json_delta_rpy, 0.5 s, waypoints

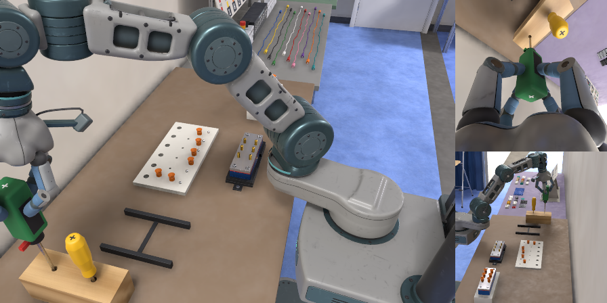R 602 324 260, 17 23 -96, -8 97 22, 36, tips 0 -28 156, 28 0 157, 0 27 157, -27 0 156. Base. Camera 164 562 654, 26 -73 -63, -94 -33 -1

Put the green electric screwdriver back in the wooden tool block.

{"arm": {"position": {"x": -0.8, "y": -0.3, "z": -10.0}, "rotation": {"roll": 0.1, "pitch": 0.1, "yaw": -0.3}, "grip": 0.13, "thumb": {"thumb_x": 0.0, "thumb_y": 27.2, "thumb_z": -14.1}, "index": {"index_x": -44.0, "index_y": -4.0, "index_z": -31.0}, "middle": {"middle_x": 1.0, "middle_y": -39.0, "middle_z": -24.0}, "ring": {"ring_x": 41.0, "ring_y": -4.0, "ring_z": -29.0}}, "base": {"forward": 0.3, "left": 0.0, "turn_left": 0.0}}
